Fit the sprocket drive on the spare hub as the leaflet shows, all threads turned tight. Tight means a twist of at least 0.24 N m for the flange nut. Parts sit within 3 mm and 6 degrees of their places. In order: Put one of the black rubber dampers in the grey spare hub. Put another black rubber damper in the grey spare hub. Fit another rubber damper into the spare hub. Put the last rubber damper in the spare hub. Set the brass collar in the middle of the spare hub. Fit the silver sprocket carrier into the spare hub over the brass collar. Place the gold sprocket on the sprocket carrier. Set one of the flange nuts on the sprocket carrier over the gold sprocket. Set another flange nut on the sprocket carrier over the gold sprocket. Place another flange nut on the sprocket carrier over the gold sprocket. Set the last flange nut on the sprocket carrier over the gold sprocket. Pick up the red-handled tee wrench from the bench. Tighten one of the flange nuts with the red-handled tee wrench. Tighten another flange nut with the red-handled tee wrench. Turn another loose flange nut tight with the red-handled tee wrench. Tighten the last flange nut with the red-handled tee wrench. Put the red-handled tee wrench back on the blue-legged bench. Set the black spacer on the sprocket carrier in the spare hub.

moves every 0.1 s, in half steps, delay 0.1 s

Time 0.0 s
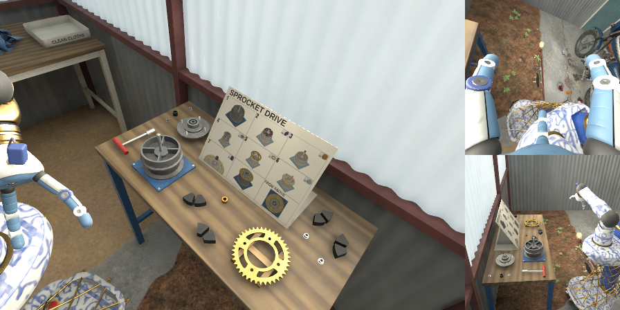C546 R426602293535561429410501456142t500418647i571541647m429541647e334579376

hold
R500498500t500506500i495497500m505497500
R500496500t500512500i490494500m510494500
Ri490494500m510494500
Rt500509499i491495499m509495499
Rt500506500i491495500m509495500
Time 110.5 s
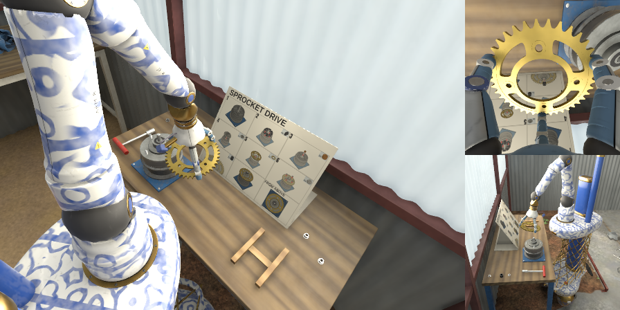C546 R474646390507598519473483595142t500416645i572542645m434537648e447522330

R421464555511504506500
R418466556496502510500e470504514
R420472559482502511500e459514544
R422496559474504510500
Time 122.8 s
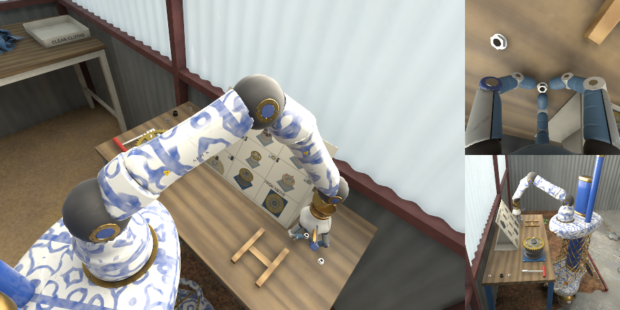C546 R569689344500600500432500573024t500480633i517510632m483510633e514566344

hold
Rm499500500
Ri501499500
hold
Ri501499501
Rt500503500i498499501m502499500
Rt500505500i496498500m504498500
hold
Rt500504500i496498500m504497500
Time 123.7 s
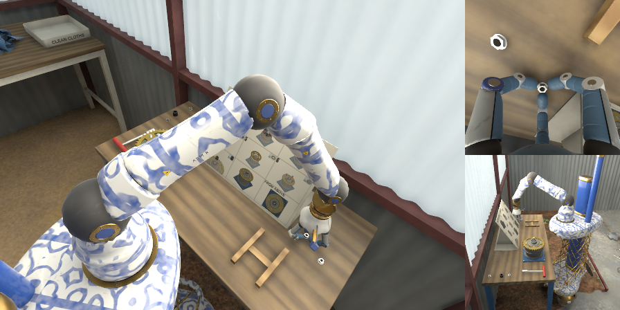C546 R569689344500600500432500573017t500484632i515508632m485509632e514566344

Rt500504500i496498500m504497500
Rm504497500
Rt500504500i496498500m504498500
Rt500501499i498499499m502499499
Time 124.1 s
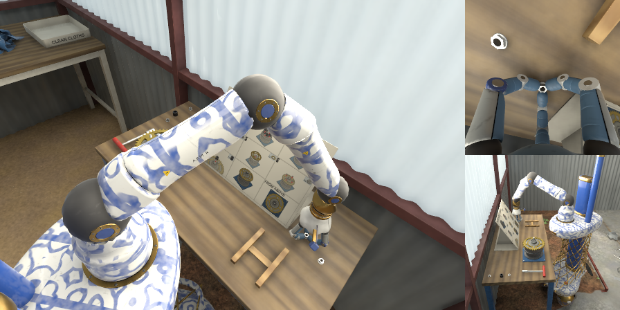C546 R569689344500600500432500573012t500487633i512507633m488507633e514566344

Rt500502497i495498496m505497496
hold
hold
Ri496498497
hold
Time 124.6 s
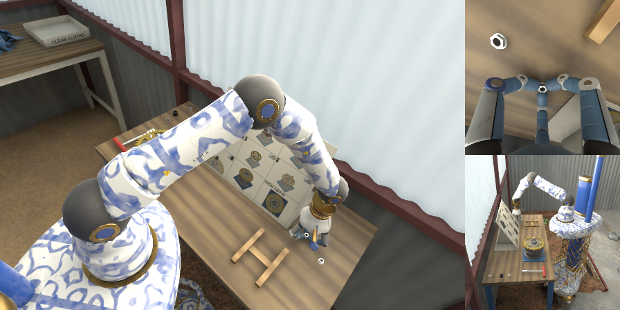C546 R569689344500600500431500573012t500486632i512507632m488507633e514566344

hold
R500490500
R500476500
R502460498500500498500
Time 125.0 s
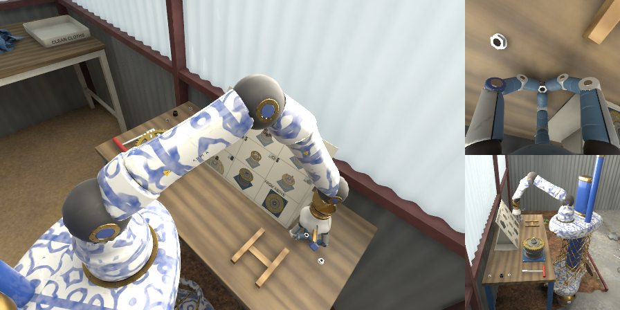C546 R569688344500600500431500573012t500486632i513507632m488507632e513565344

R505446495501500494500
R505426491505500483500
R506410489508500473500
R502402490509500465500
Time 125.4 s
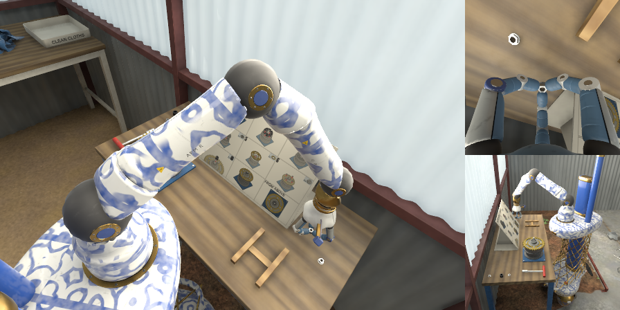C546 R570675343509600502432505573012t500486632i513507632m488507632e506552339

R497404493510500461500
R482404501510498459500
R462406510510496461500
R429418529508494473500
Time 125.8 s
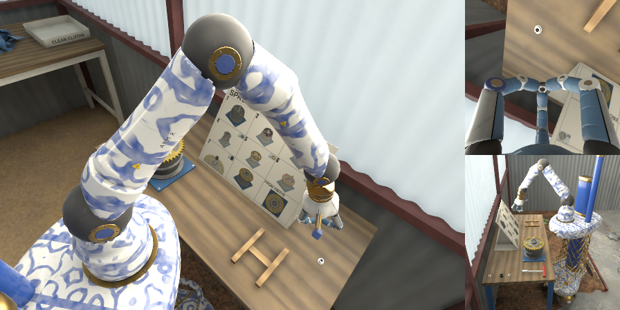C546 R569654343537592510434518573012t500486632i512507632m488507632e489533328

R402436546508492487500
R384466559508488499500
R377490562507486507500
R376504566504486515500
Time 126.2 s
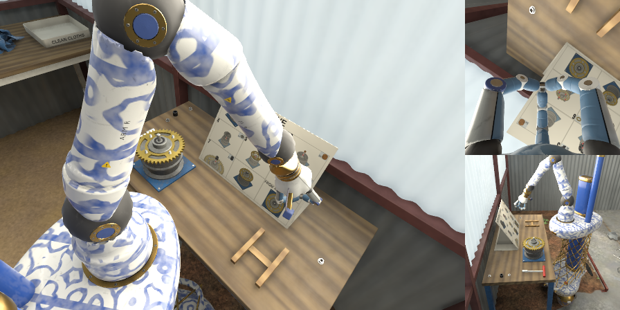C546 R548643353544588518431520570012t500486632i512507632m488507632e470524324

R374508570501486522500
R374508570496488528500e444494522
R374508568491488531500e454498521
R374506570491488529500e465498515
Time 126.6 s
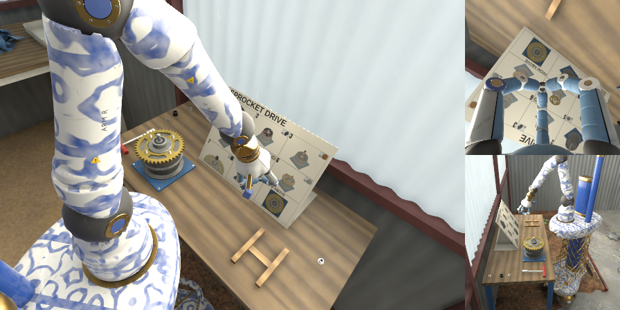C546 R521644367529593521423510563012t500486632i512507632m488507632e458522327

R376506568492488523500
R374506568493488519500
R373506565495488517500
R373506565500488512500
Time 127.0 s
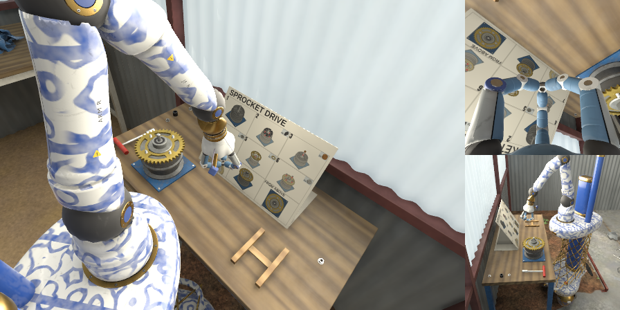C546 R495646380514597518417501556012t500486632i512507632m488507632e452522329

R375506566500488510500
R381506563488488512500
R394508558476490514500
R414522547474492512500
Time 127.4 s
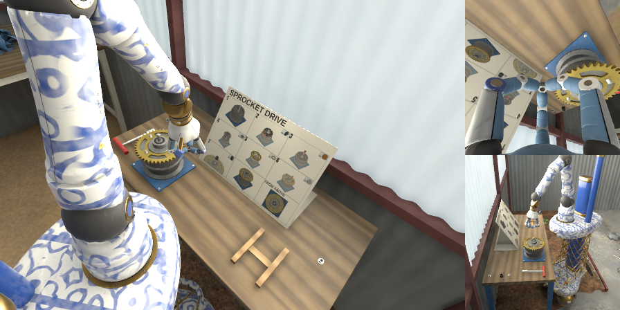C546 R469647393505599513413498549012t500486632i513507632m488507632e447524337

R436538535478494509500
R467542519487498504500
R489538508
R500522500500500502500e495512519
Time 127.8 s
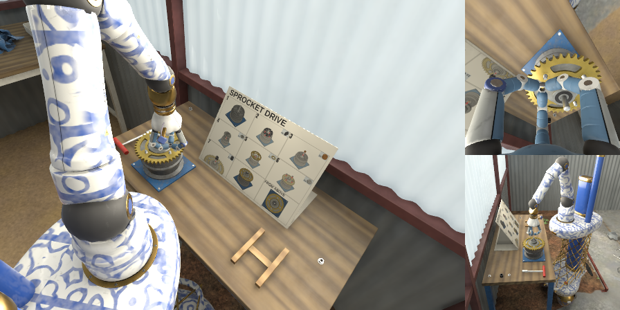C546 R458654399501600500411501546012t500486632i512507632m488507632e443530349

hold
R500500500
hold
hold
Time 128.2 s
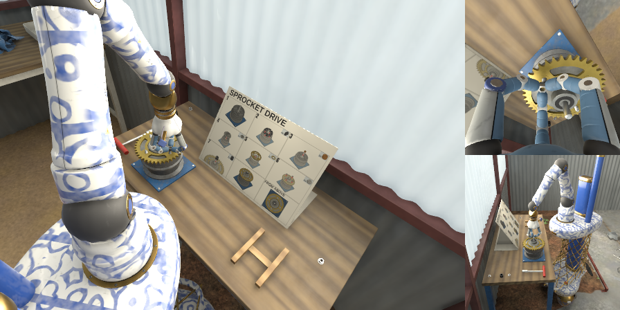C546 R458656399500600500411500546012t500486632i512507632m488507632e443530350

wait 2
R498506500
R496512499
R496512499
R496510499
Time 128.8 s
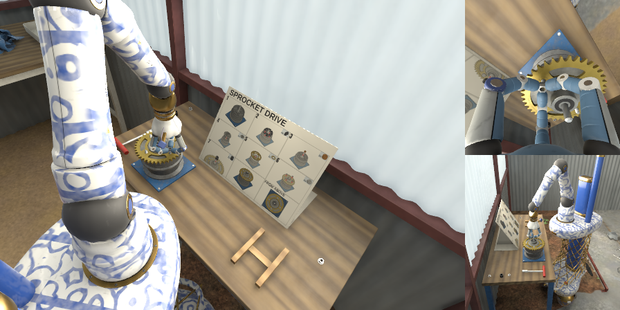C546 R457658399500600500411500546012t500486632i512507632m488507632e443531351

R498510500
R500510500
hold
R500502500t500502500
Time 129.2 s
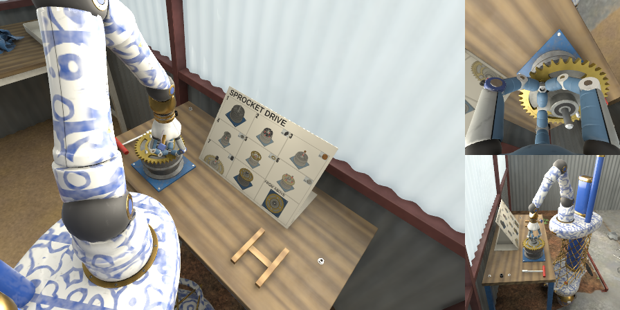C546 R457660399500600500411500546012t500486632i513506632m488506632e443532353

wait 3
R500502500500522500500
R500502500500546500500
R500502498498562502500
R498502498500568502500
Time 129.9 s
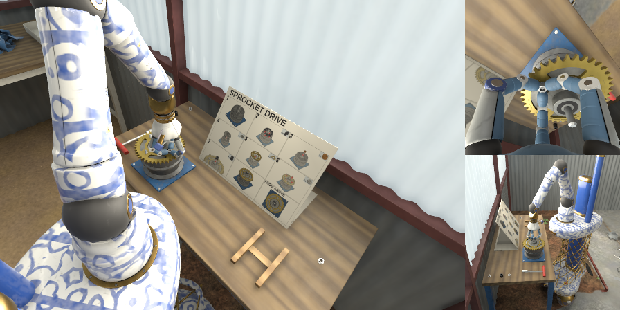C546 R457660399500600500423500564012t500486632i513506632m488507632e441532353

R498502498500562500500
R498502500500548500500
R498502500500526500500
R498502500500510500500
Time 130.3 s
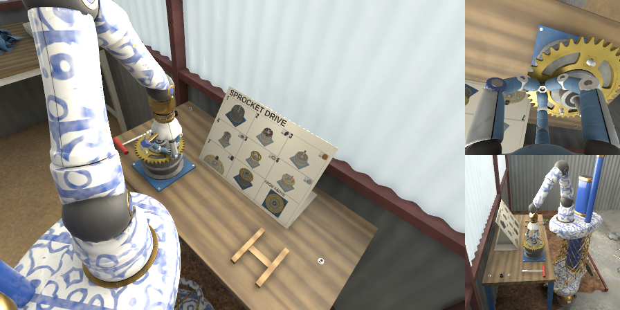C546 R457660399500600500453500589012t500486632i513506632m488507632e438532353

hold
hold
Ri497500499m502498499
Rt500501500i499500500m501500500
Rt500499500i501500500m499501500
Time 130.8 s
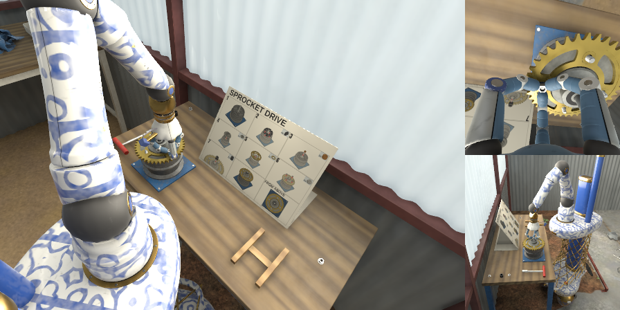C546 R457660399500600500455500589012t500486632i513506632m488507632e438532353

Rt500498500i502501500m498501500
Rt500497500i503501500m497502500
Rt500496500i503502500m497502500
Rt500496500i503502500m497502500
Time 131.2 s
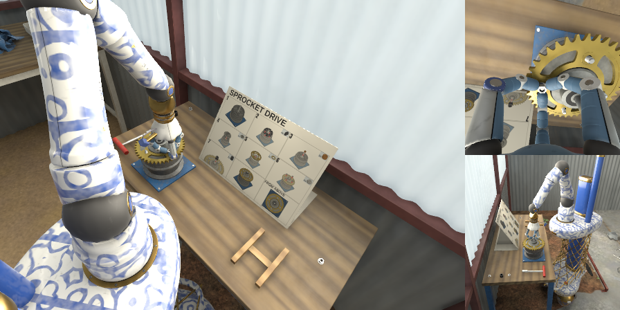C546 R457660399500600500455500589016t500484632i515507632m486508632e438532353

Rm497502500
hold
Ri501501500
hold
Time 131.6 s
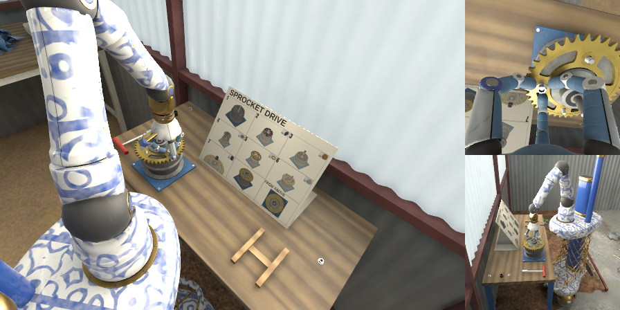C546 R457660399500600500455500589023t500480632i517509632m483510632e438532353

hold
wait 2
R500482498
R505462497
R526452486508504499500
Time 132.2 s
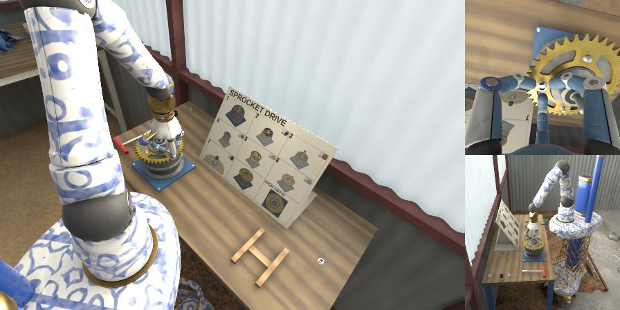C546 R457656399500600500455500589024t500480632i517509632m483510632e438531350

R553458474517506497500
R579478460523508493500
R596502452526508490500
R611514446514510490500
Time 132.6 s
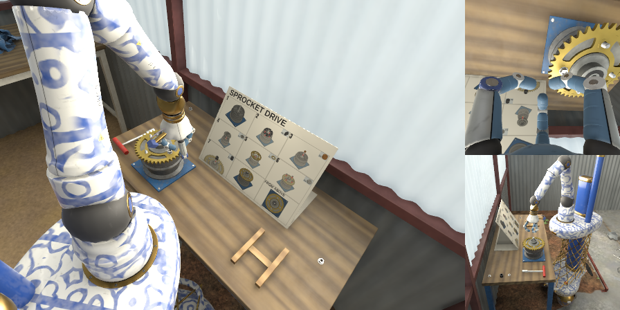C546 R472652392504599516459487590024t500480632i517509632m483510632e446525338

R620516442501512492500
R625518440497512491500
R623520438500512490500
R619518435502512486500
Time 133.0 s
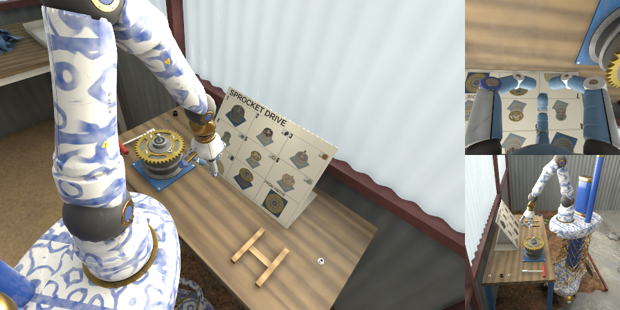C546 R498655379511598517466488593024t500480632i517509632m483510632e457526339

R622518432502514484500
R620518430503514482500
R617520427503512482500
R613520424498512486500
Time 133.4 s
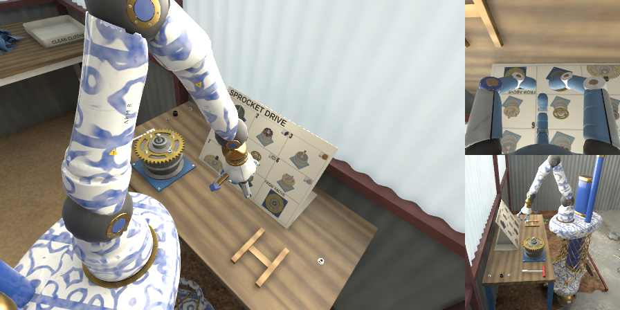C546 R523659365523596517473489596024t500480632i517509632m483510632e473528334

R613518424495514491500
R609518424495514493500
R608518419495514493500
R604516417495514493500e558530489
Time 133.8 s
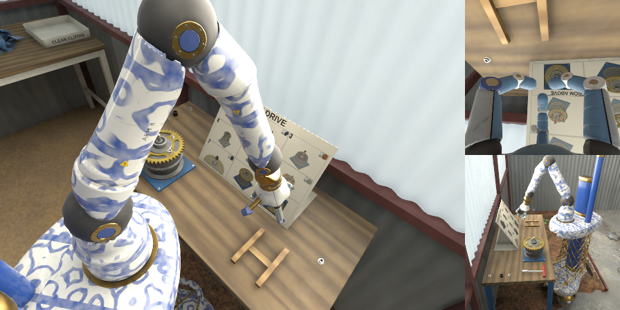C546 R546663348530595512482493598024t500480632i517509632m483510632e488533329

R600516418494512499500e555534500
R590516429492510515500e555546527
R580514438489510529500
R580514441491508535500
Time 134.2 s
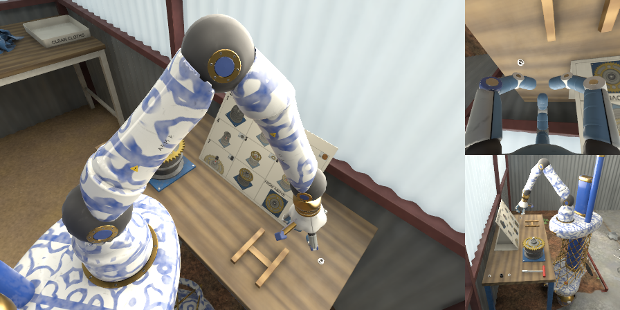C546 R565666332521598505491497600024t500480632i517509632m483510632e500543333

R576520441493508535500
R554540454494506525500
R528556476498504516500
R511552494
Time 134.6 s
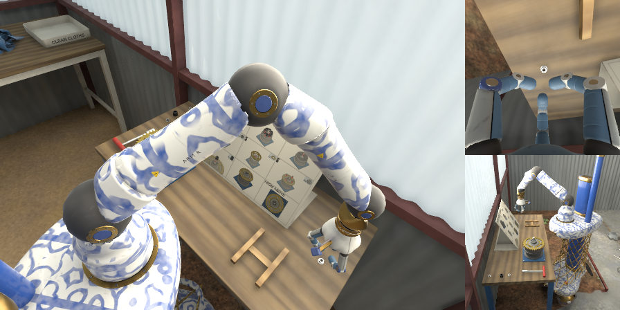C546 R576674322500600500496500600024t500480632i517509632m483510632e514560334

R504538499
R500518502
hold
R500500500
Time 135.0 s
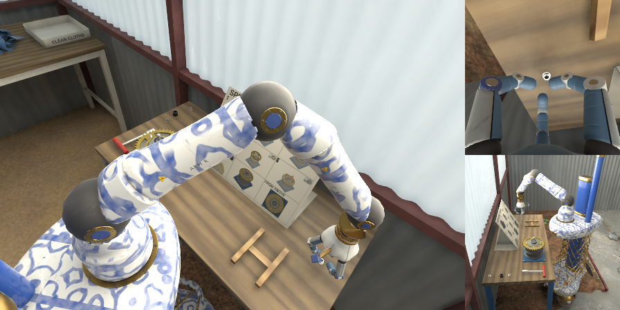C546 R577679322500600500496500600024t500480632i517509632m483510632e517563333

hold
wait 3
R497512506
R496528510500502500500
R496536512
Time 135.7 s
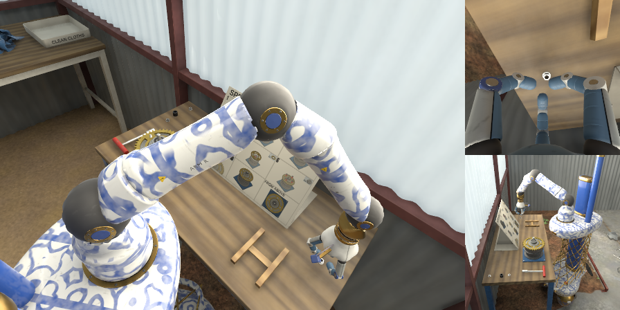C546 R576681323500600500496500600024t500480632i517509632m483510632e517565334

R498536510500502500500
R499532506
R500524502
R498514500
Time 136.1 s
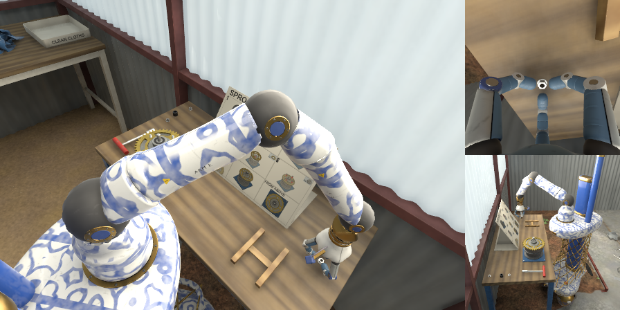C546 R576689325500600500497500600024t500480632i517509632m483510632e519569334

hold
Rt500499501i500501501
hold
Rm500500501
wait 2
Rt500504501i496498501m504497500
hold
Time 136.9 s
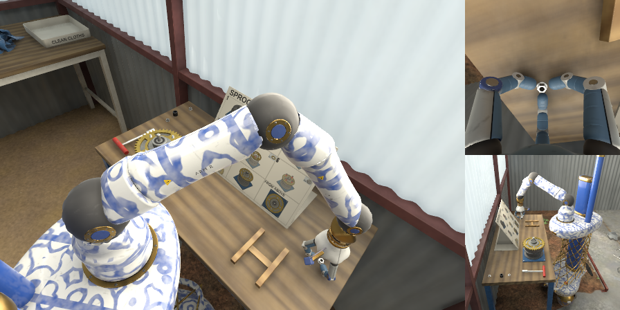C546 R576689325500600500497500600022t500481632i517510632m483510633e519569334

Rt500505500m504497500
Rt500504500i496498500m504498500
Rt500504500i496498500m504498500
Rt500504500i496498500m504498500
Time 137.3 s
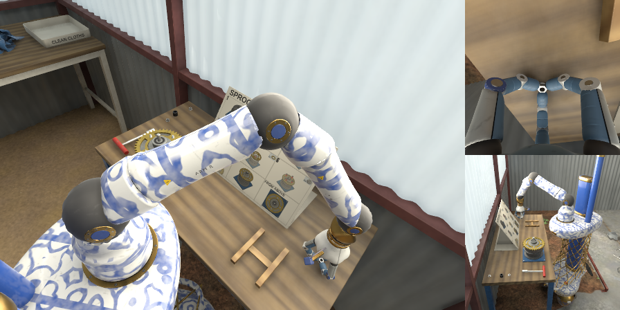C546 R576689325500600500497500600012t500486633i512507633m488507633e519569334

Rt500500499i499499499m501499499
Rt500502498i496498497m504498497
Rt500502497i495497496m505497496
hold
hold
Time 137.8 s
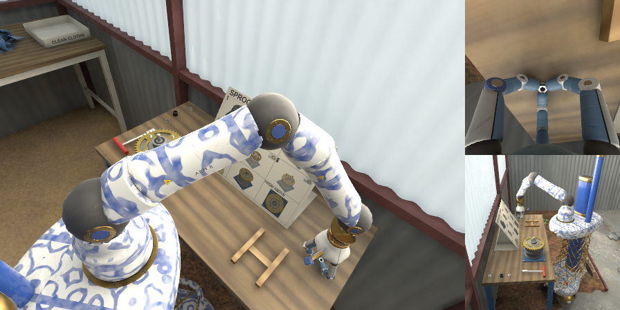C546 R576689325500600500497500600012t500486632i512507632m488507633e519569334

hold
R500490498e495498509
R500478500e491488509
R495464503500500498500
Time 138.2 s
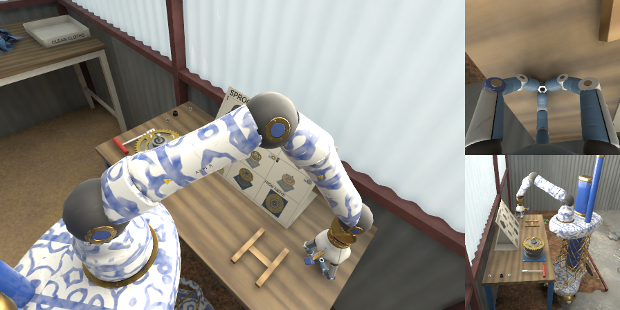C546 R576687325500600500497500600012t500486632i512507632m488506632e519568335

R489456508499500494500
R470452524502500486500
R449454543504500476500
R433464554507500467500
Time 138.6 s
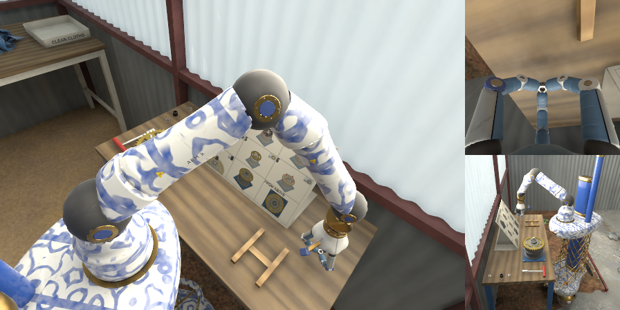C546 R570678330511599502497498600012t500486632i512507632m488506632e510555337

R424474561509500467500
R415476568509500479500
R407474577509498491500
R402472582508498501500
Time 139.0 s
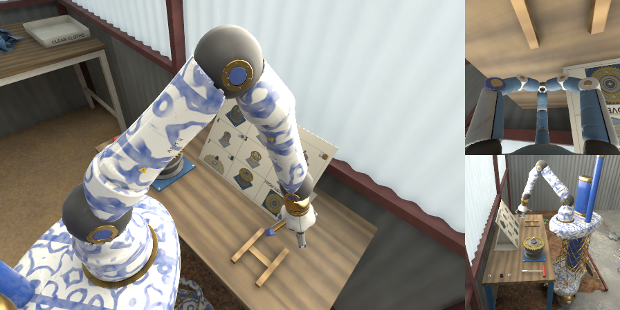C546 R553672345528596508496492600012t500486632i512507632m488506632e497541333

R400470584507498507500
R396470585509498507500
R396472583509498507500
R394472581509498507500
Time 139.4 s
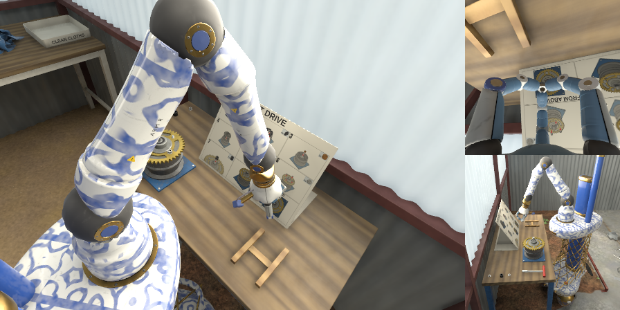C546 R531666362524596514495487599012t500486632i512507632m488506632e482533339

R392470581509498507500
R393470579511498508500e417478515
R393470575511496508500e420482510
R389470576508496511500e418484506
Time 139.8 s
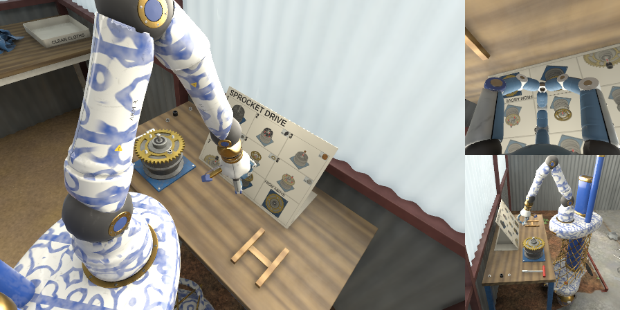C546 R509660379520596521495480598012t500486632i512507632m488506632e464528342

R387470574506496513500
R384470571506496511500
R384470567509498509500
R381470565513498510500
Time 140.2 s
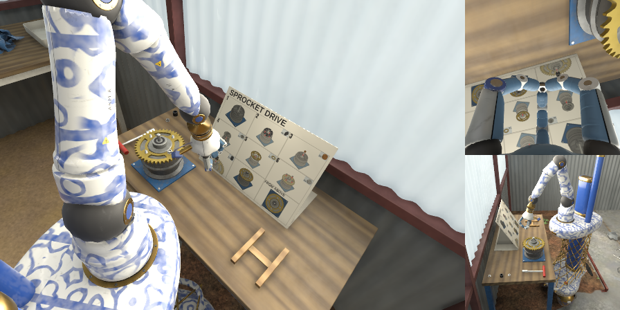C546 R485654393512596526495475597012t500486632i512507632m488506632e449526341

R381470563515496510500
R383470561515496510500
R386470559508496513500
R394474557490496515500e439510513
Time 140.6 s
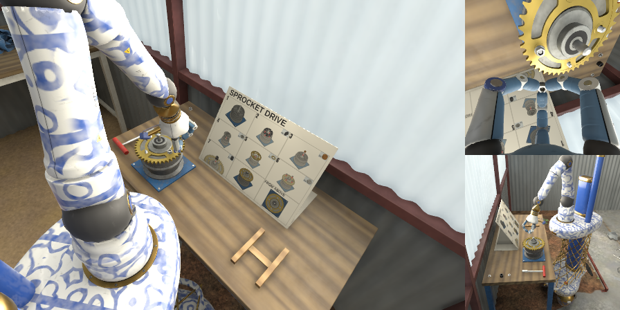C546 R460648406505594534495466594012t500486632i512507632m488506632e440525337

R407478550472498512500
R411488551463498506500
R418502546461498504500
R440532533469498501500
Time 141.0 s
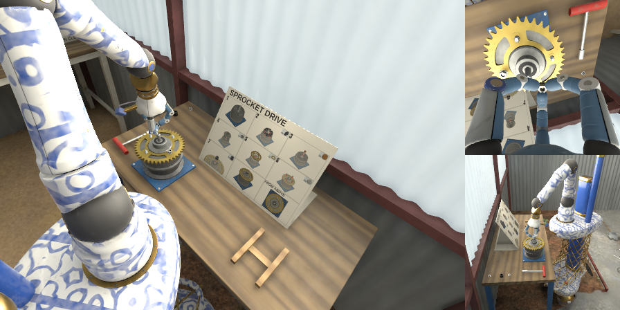C546 R442645416500599510495490599012t500486632i512507632m488506632e425532348

R469558517478500501500
R489558506
R498542502498500502500
R500520498
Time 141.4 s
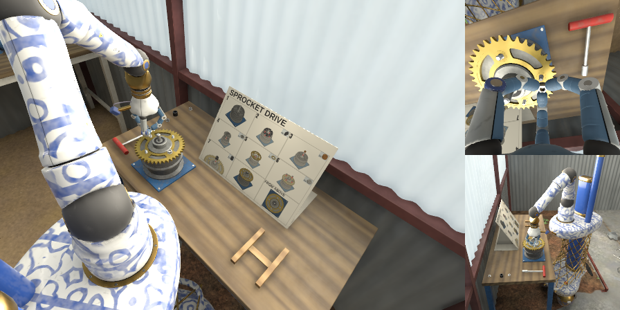C546 R437656418500600500496500600012t500486632i512507632m488506632e420541359

hold
hold
hold
hold
hold
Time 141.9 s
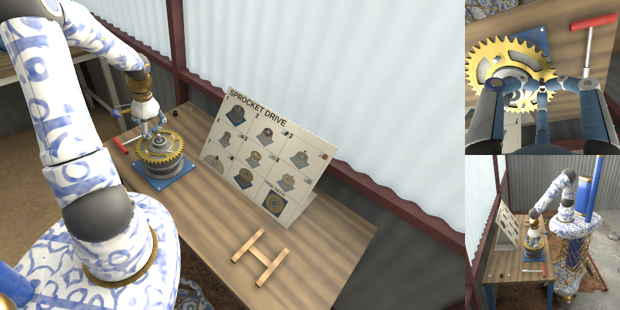C546 R437657418500600500495500600012t500486632i512507632m488506632e420541359

hold
R502506498
R503512496
R502512498
R500510500
R500508500
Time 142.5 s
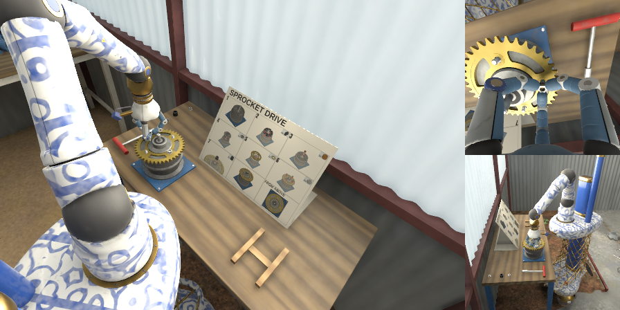C546 R438659418500600500495500600012t500486632i512507632m488506632e420542360

R500508500
hold
hold
hold
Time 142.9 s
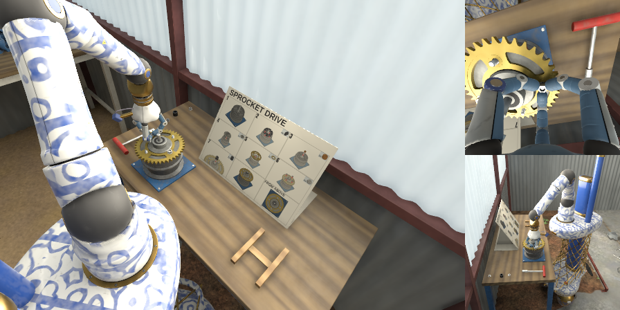C546 R438660418500600500495500600012t500486632i512507632m488506632e420542360

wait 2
R500502500498522500500e486508502
R500502500498546500500
R500502500500562500500
R500502500500566500500
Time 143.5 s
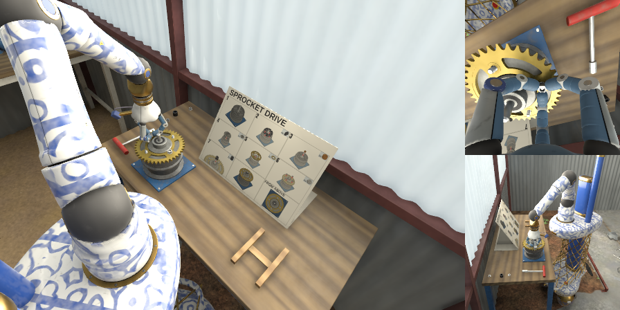C546 R438660418500600500523500597012t500485632i513506632m489507632e417543360

R500502500500560500500
R500502500500548502500
R500502500500528502500e486508500
hold
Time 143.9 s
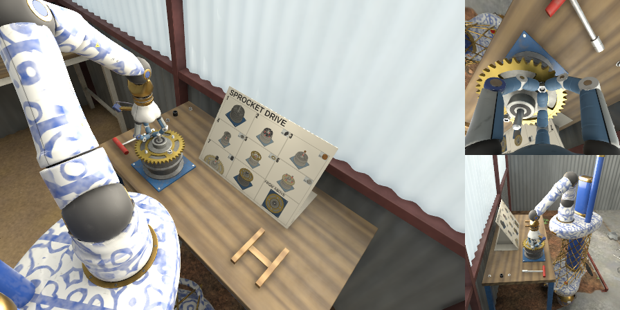C546 R438660418499600500554501584012t500485632i513506632m489507632e414545360

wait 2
Rt500501500i497499499m502498499
Rt500501500i499500500m501500500
Rt500499500i501501500m499501500
Rt500498500i502501500m498501500
Rt500497500i503502500m497501500
Rt500496500i503502500m497502500
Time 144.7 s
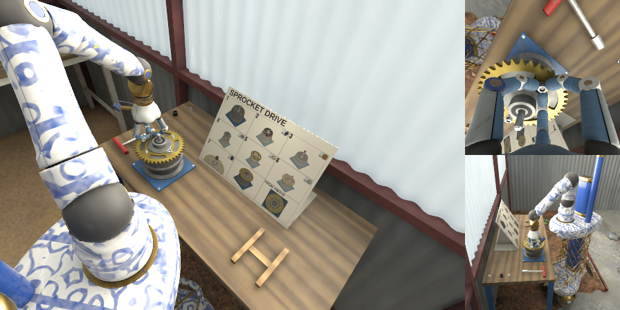C546 R438660418500600500555500584014t500484632i514507632m488507632e413545360

R500498500i503502500m496502500
Rt500498500i502502500
hold
hold
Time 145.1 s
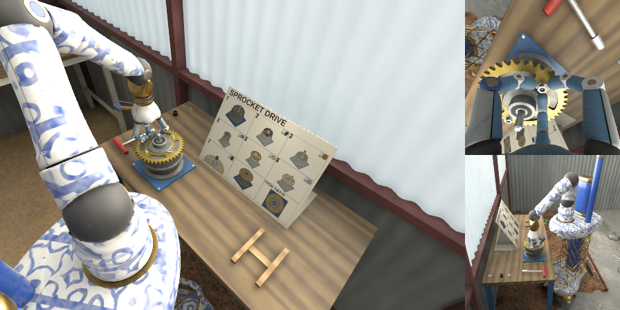C546 R438660418500600500555501584023t500481632i517509632m483509632e413545360

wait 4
R500482500
R502460498
R509440495502500498500
R522430489505500497500
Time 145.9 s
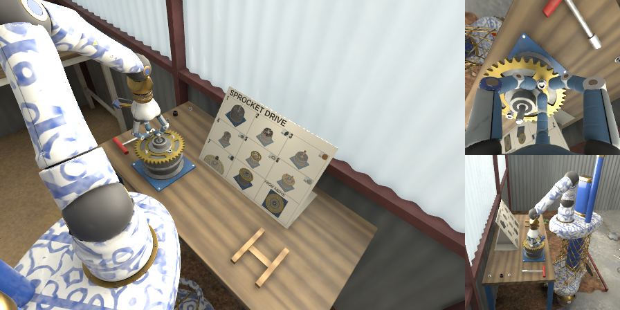C546 R438655418500600500555500584023t500481632i517509632m483509632e414542356

R553424474509500491500
R583426460514502488500
R600426453519502485500e545442418
R607426450519500483500e552446411
